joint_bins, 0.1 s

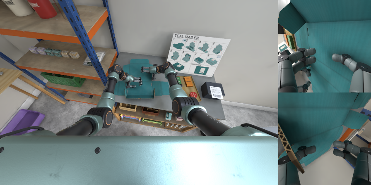R joints 37 -4 46 46 -58 -110, 698 -44 49, 44 66 -62, -26 75 61, 40, tips 0 -29 130, 12 28 131, -12 28 131. L joints 28 -9 64 32 -88 -86, 562 10 30, 2 -65 -76, 1 76 -65, 37, tips 0 26 127, 12 -28 131, -12 -28 130. Torso joints 703. Base. Head 0 60. Camera 114 2 688, 50 0 -86, 0 -100 0

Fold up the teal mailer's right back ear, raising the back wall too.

129 131 128 140 118 132 81 128 128 127 128 128 128 128 128 128 128 128 128 128 128 128 89 128 128 128 128 128 128 128 128 128 128 128 128 128 128 128
